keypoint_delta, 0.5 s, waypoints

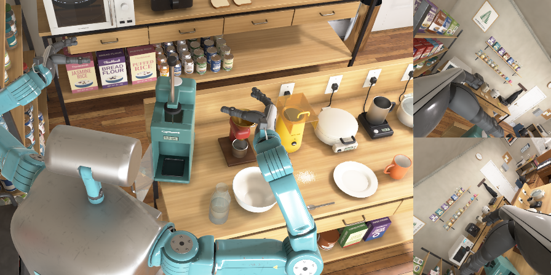R 128 809 831, -71 9 70, 71 12 70, 96, tips 15 -12 123, 21 106 124, 4 106 125. L -345 884 1103, 86 9 50, 51 -5 -86, 96, tips 15 12 123, 21 -106 124, 4 -106 125. Camera 1650, 4 75 66, 100 -5 0

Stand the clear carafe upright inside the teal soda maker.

R501518501 L500517500
